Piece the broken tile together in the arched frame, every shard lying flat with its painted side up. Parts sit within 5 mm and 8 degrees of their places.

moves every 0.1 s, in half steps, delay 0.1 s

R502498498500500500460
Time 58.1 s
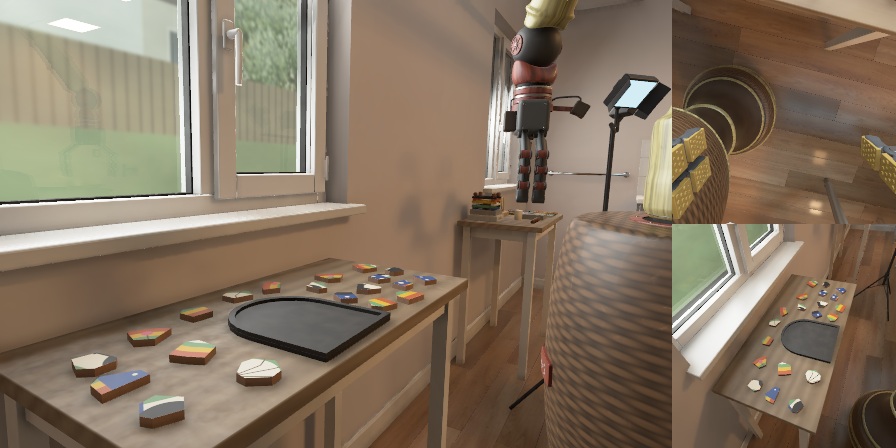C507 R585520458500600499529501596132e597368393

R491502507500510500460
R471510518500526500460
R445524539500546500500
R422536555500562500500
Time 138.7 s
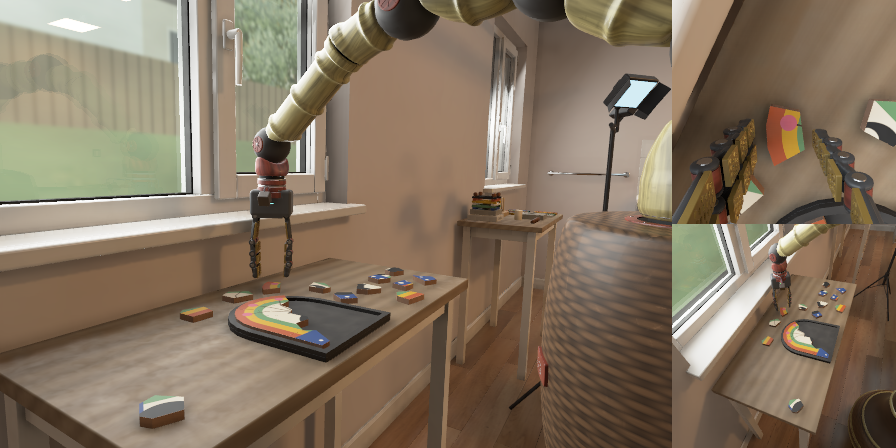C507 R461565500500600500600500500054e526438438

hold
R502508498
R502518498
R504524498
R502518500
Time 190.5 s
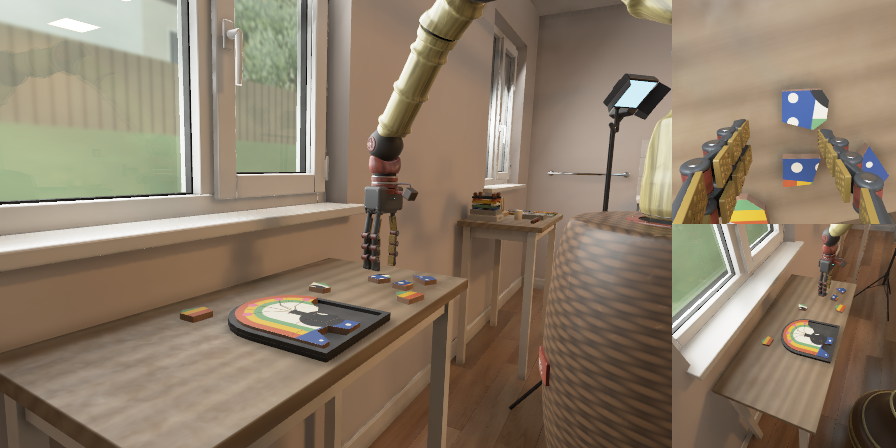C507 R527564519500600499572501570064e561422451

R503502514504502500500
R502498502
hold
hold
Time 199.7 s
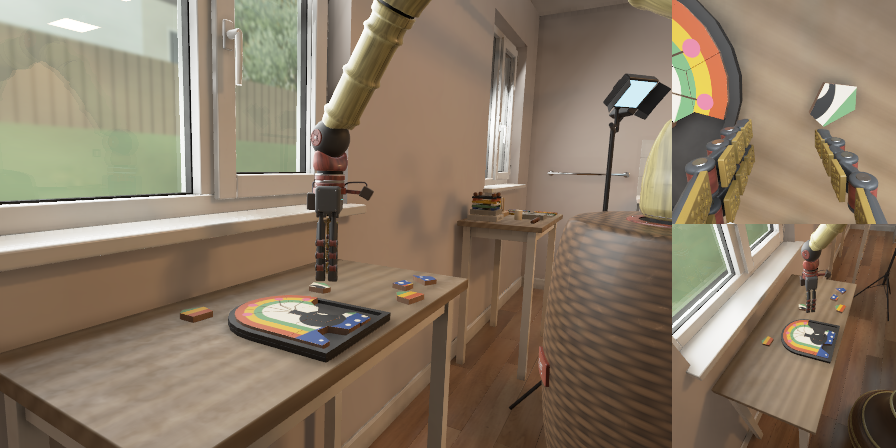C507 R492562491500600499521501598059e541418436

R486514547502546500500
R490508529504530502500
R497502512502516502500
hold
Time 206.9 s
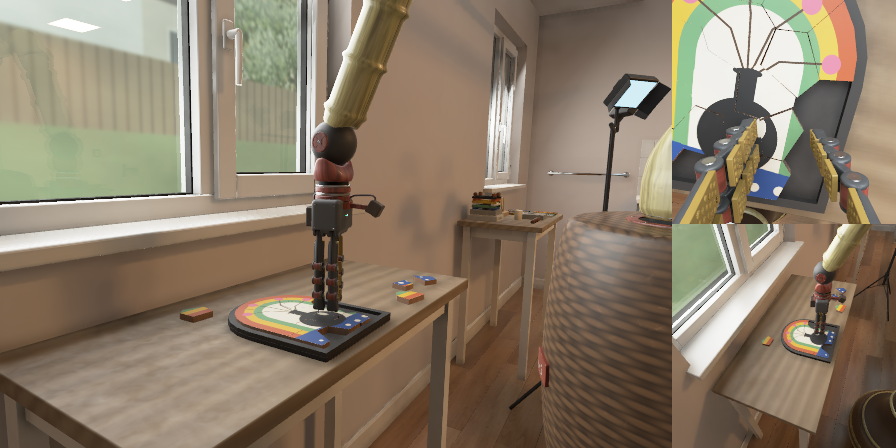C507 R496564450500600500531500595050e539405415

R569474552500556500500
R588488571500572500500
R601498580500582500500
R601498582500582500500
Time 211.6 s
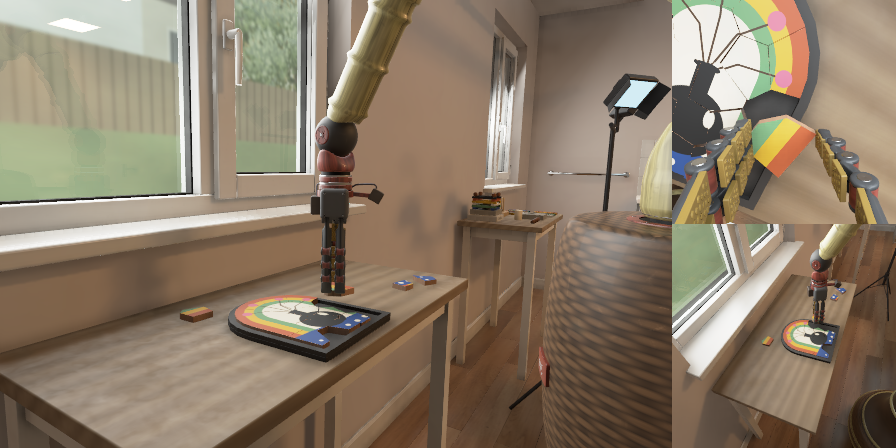C507 R495562464501600500500500600060e542407421

R491504493500482502500
hold
hold
R500502496
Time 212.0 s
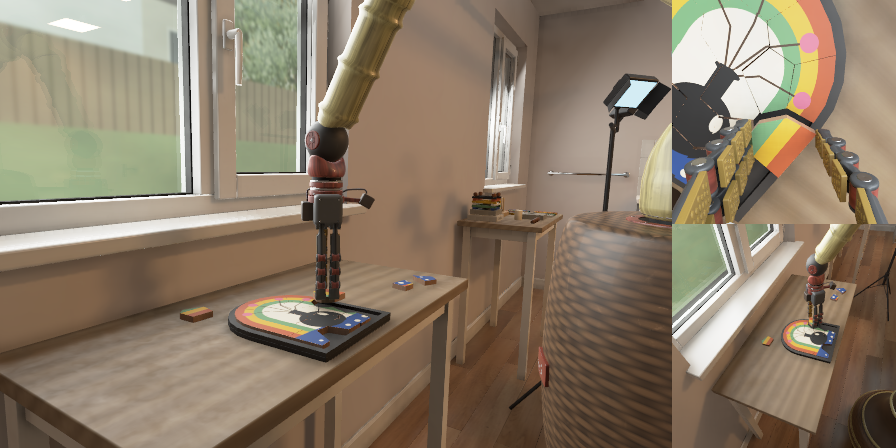C507 R492564462500600500484500599060e539408421

R498510496500502500500
R498514496
R500510496
R499504494
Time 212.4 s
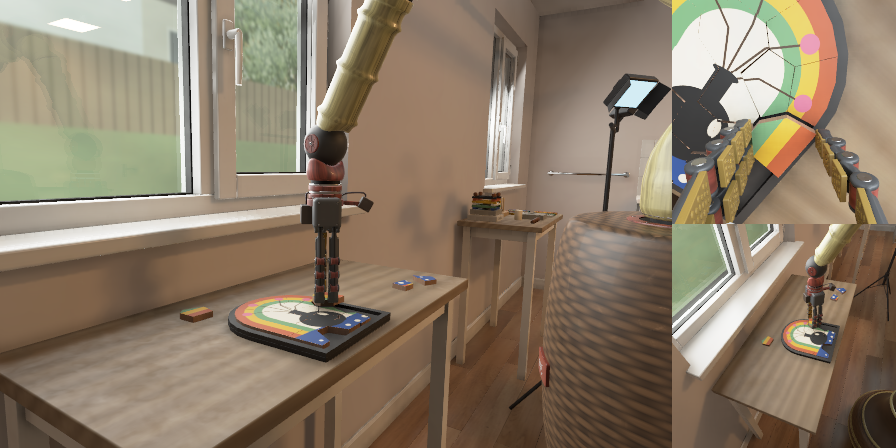C507 R492566462500600500484500599060e538410421

R499500494
R499500494
R500502498
hold
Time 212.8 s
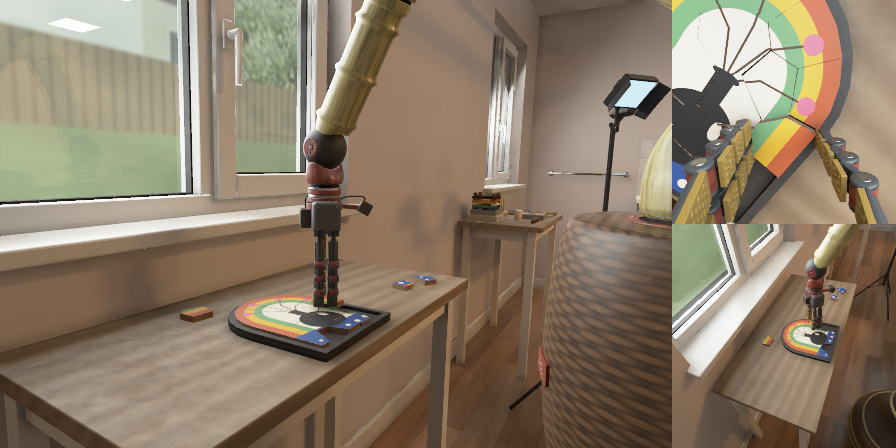C507 R491567462500600500484500599060e538411421

R498498502
R498496502
hold
hold
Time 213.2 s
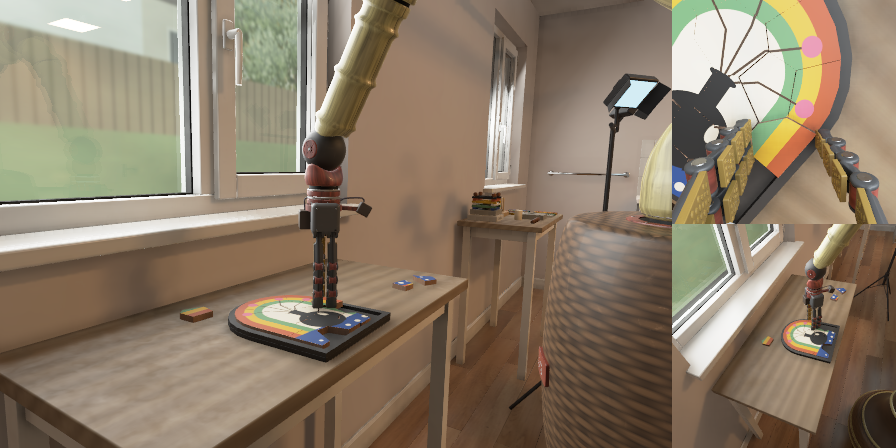C507 R491568462500600500484500599060e537412422

hold
R502496498500500500510
R502496498500500500507
hold
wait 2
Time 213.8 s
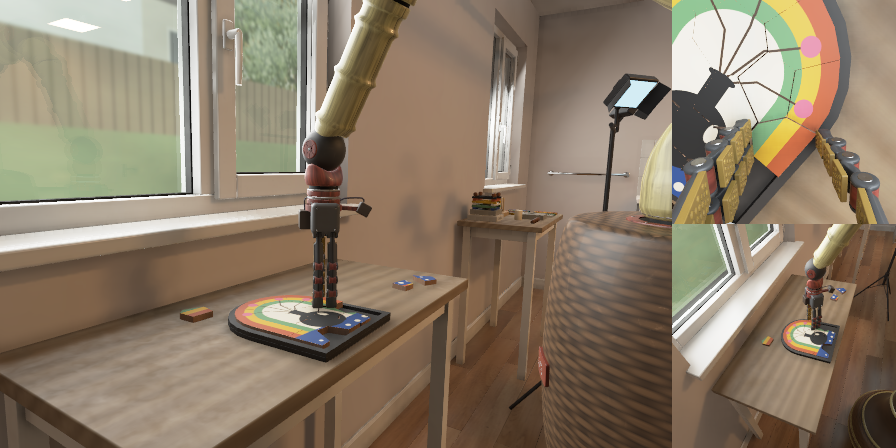C507 R491568462500600500484500599066e537412422

hold
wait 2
R500484498500502500500
R494470497500506500500
R473458492500510500497
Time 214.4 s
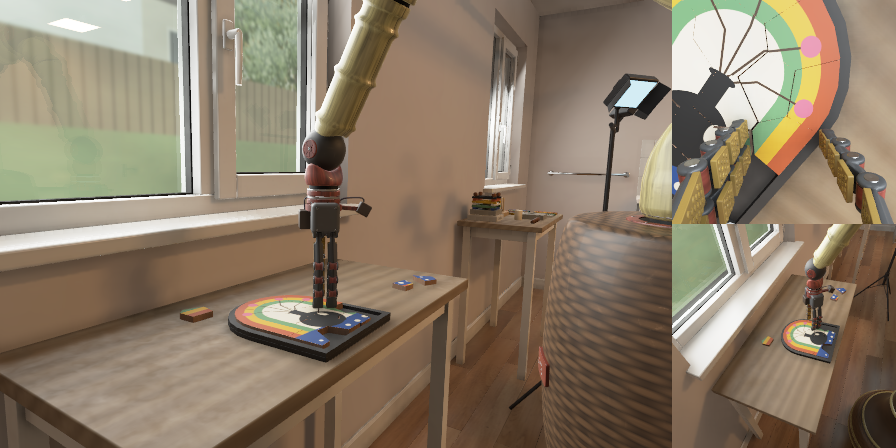C507 R491567462500600500485500599067e538410421

R449462486500516500500
R410474482500528500500
R384488478500538500500
R367496475500542500500
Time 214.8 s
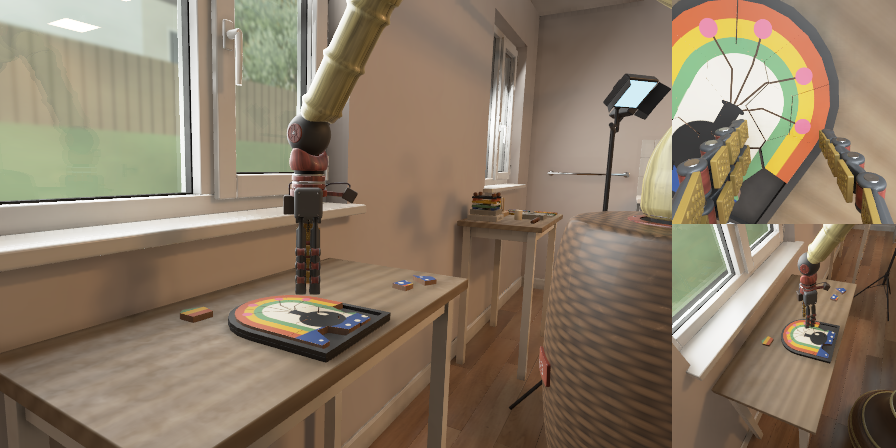C507 R478560460500600500500500600064e531412417

R365498473500542502500
R367498473500542502500
R373500475500542502500
R390508477500538502500
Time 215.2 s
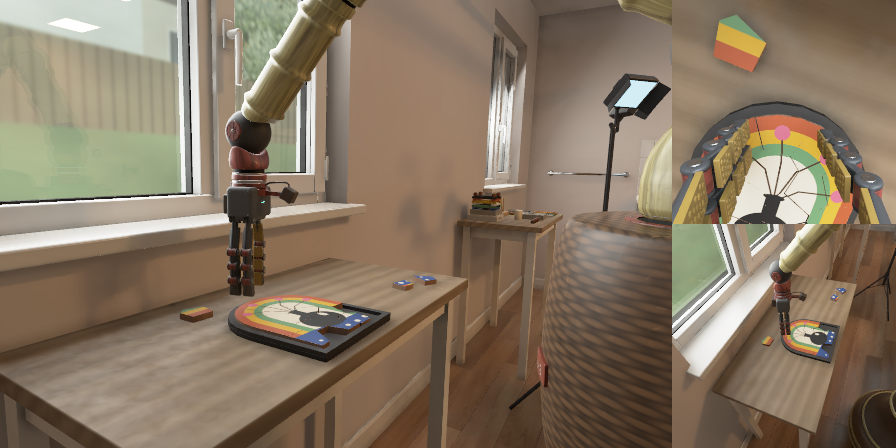C507 R450561455501600499530500596064e518424414

R410514482500532504500
R439516487500524504500
R461510493500516502500
R484504497500508502500
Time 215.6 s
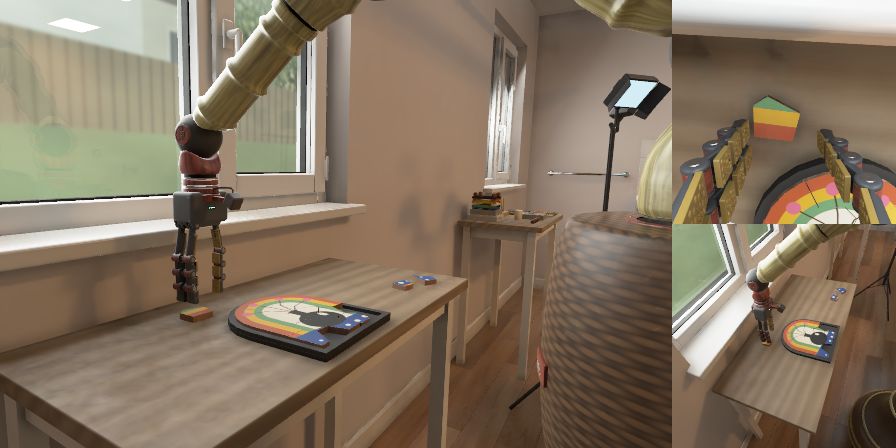C507 R434564451501600499547500588064e512432412

hold
hold
hold
hold
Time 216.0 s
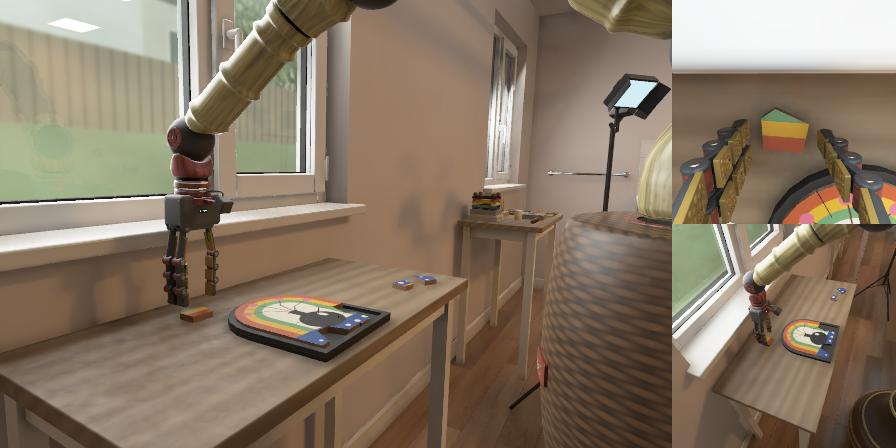C507 R432565451500600499551500586064e511435412

hold
R504498502
hold
hold
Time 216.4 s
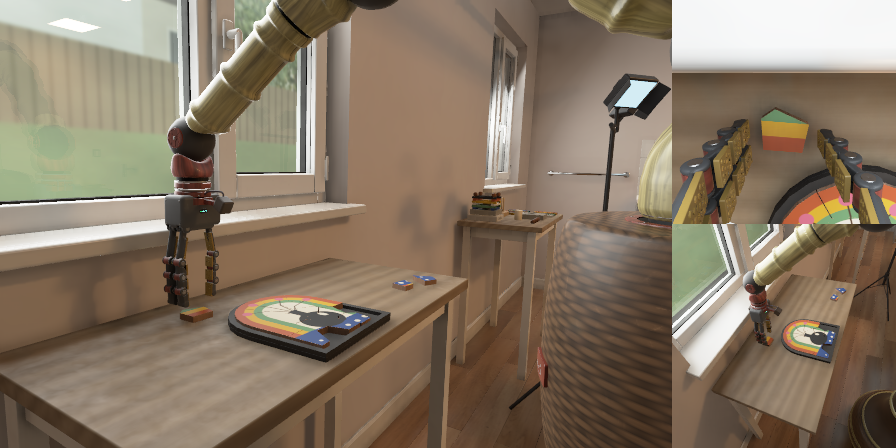C507 R432565451500600499550501586064e511435412

hold
R502508498
R502520498
R502524498
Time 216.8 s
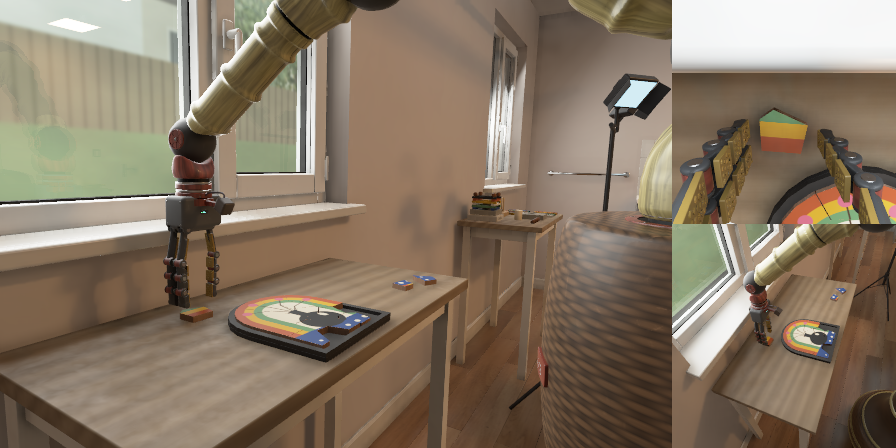C507 R432567451500600499550501586064e510436412

R500518500
R502510500
R504506500502500500481
R502500500
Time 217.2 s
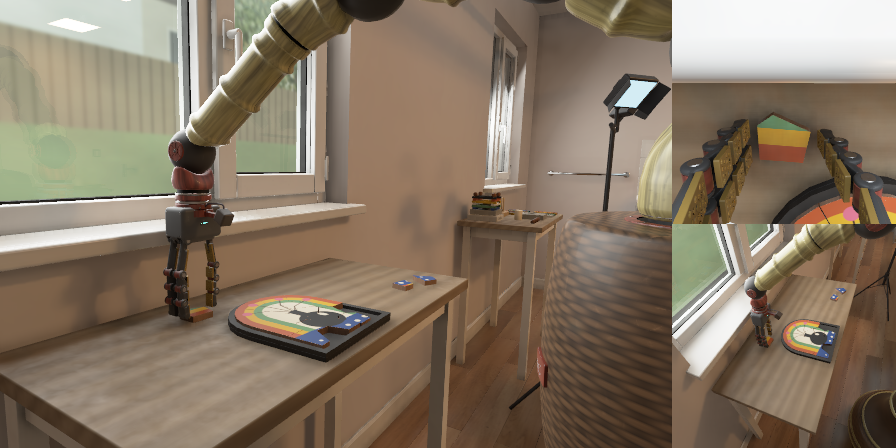C507 R432571452500600500550500586064e510439412

R502500498
hold
hold
hold
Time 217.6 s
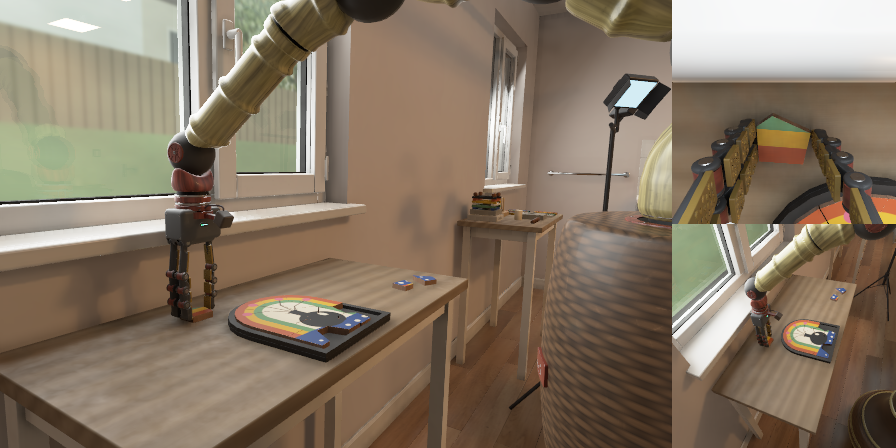C507 R432571451500600500550500586050e509439412

hold
hold
R504496500500500500494
hold
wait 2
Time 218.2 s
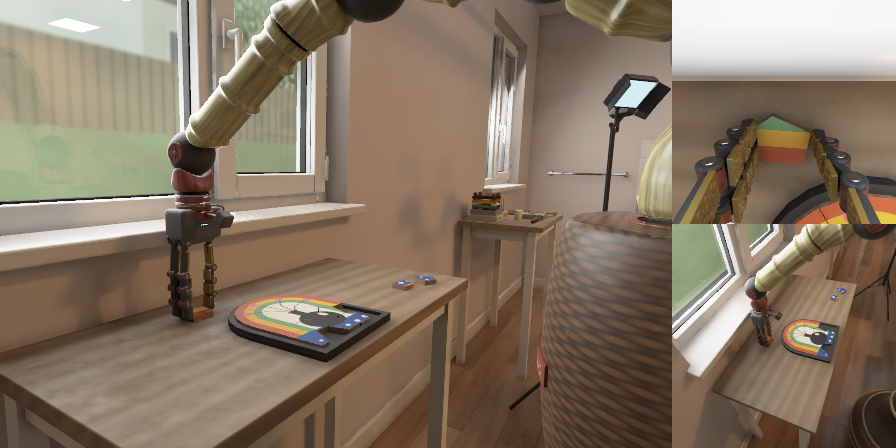C507 R432571452500600500550500586049e509439412

hold
R502496498
R502494498
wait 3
R504480500500498502500
R510464499500494500500
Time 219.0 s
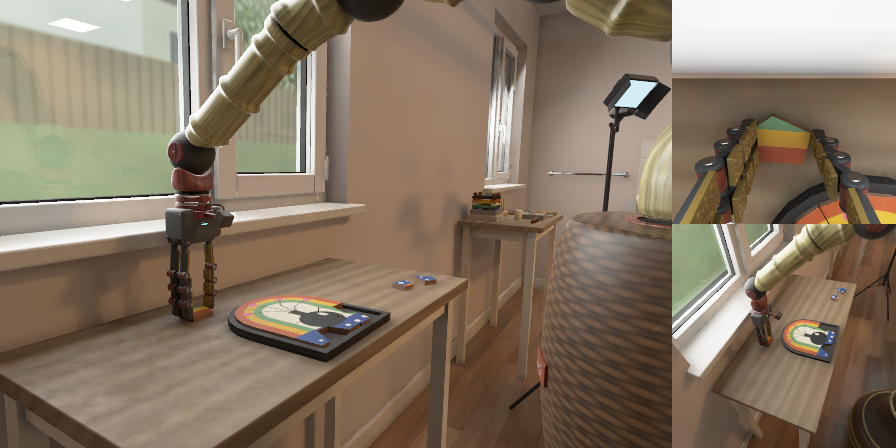C507 R432571451500600500550500586049e509439412

R528450500500480500500
R556450499498466500500
R591456502498444500500
R619464504500426498500
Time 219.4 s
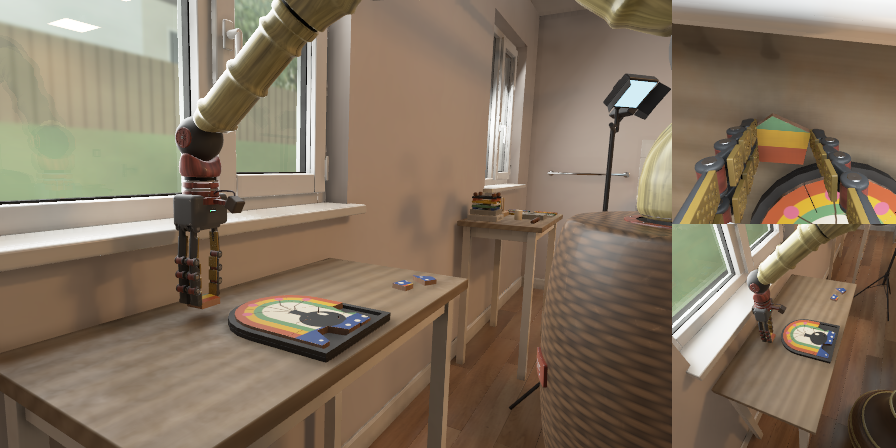C507 R437564451500600500539500592049e514429412

R633480503500416498500
R635492505500414498500
R635500505500414496500
R635500505500414496500
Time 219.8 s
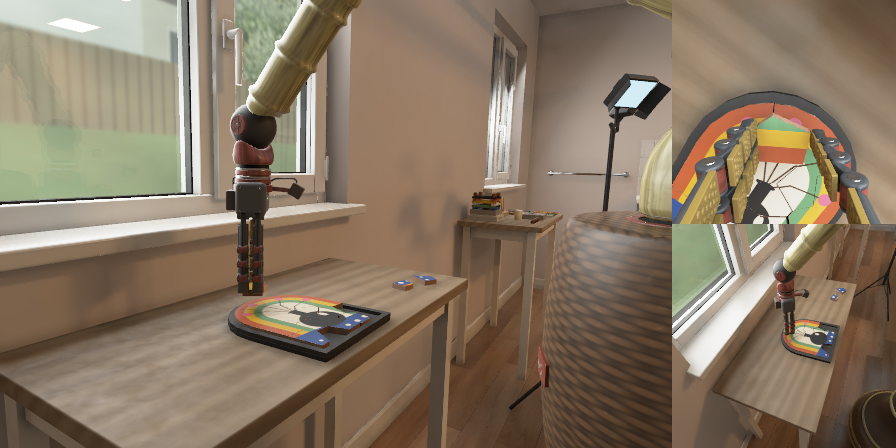C507 R465559453499600500478500598049e529411413

R633500503500414498500
R631504503500416498500
R615510502502422498500
R593516502502432498500
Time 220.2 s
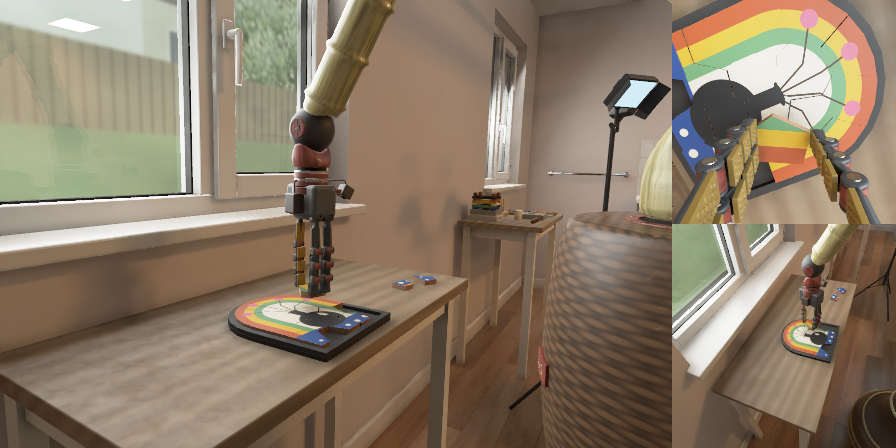C507 R488560454499600499432500574049e539405415

R562516501500448498500
R538512499500466498500
R520504498500484498500
R508500497
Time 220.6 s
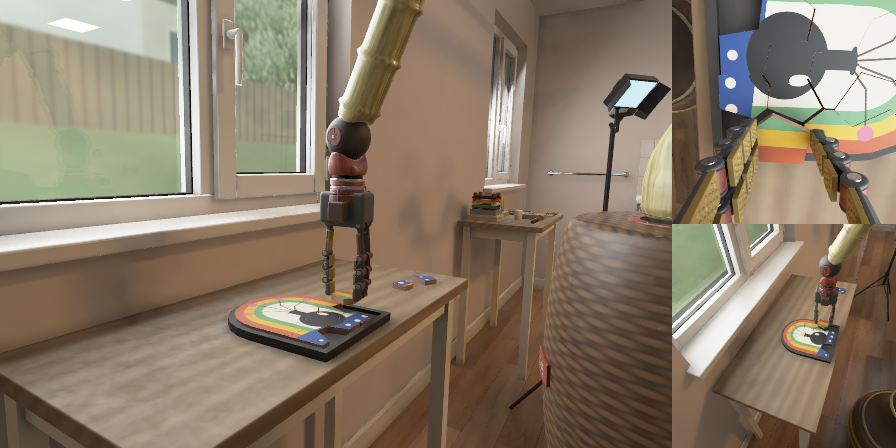C507 R502563454500600499410500543049e544403417

hold
Re489496509
R502496498
hold
